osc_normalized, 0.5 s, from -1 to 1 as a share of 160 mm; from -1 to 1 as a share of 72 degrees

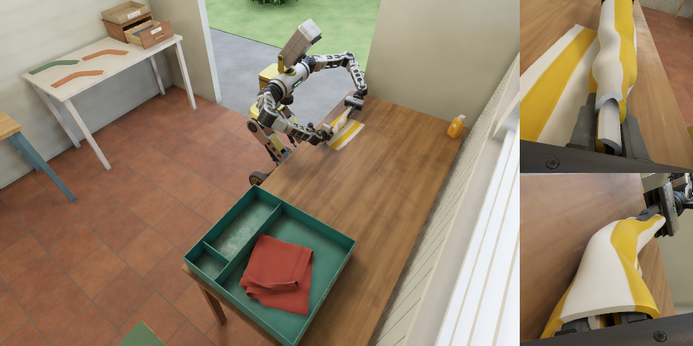R 411 -102 47, -1 91 -41, 13 40 91, 20. L 415 90 43, 1 -95 -33, -100 -1 0, 17. Base. Camera 944 -1368 1180, -44 51 -74, 79 61 -5

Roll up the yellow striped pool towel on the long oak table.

[0.000, -0.058, 0.000, 0.001, -0.014, 0.002, 0.70, 0.000, 0.000, 0.000, 0.000, 0.000, 0.000, 0.78, 0.000, 0.000, 0.000]
